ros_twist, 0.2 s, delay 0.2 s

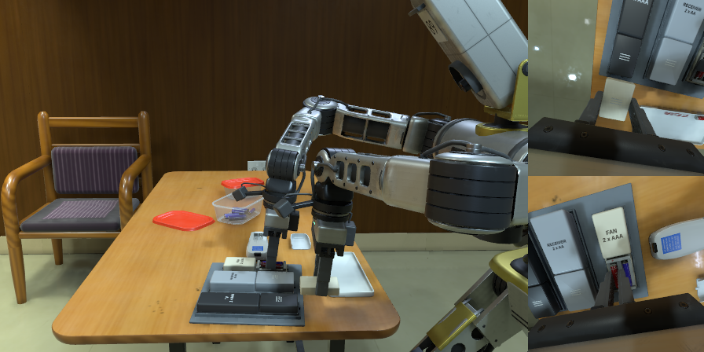R 471 -92 34, 12 -1 -99, -17 -99 -1, 9. L 405 75 64, 10 -2 -99, -16 -99 0, 45. Base. Camera 593 825 438, -11 -97 -23, -99 12 0

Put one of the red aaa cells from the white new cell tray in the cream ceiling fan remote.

right_twist: {linear: {x: 0.002, y: -0.003, z: -0.011}, angular: {x: 0.02, y: 0.10, z: 0.00}}
right_gripper: {position: 0.006}
left_twist: {linear: {x: 0.000, y: 0.000, z: 0.000}, angular: {x: 0.00, y: 0.00, z: 0.00}}
left_gripper: {position: 0.035}
cmd_vel: {linear: {x: 0.000, y: 0.000}, angular: {z: 0.00}}
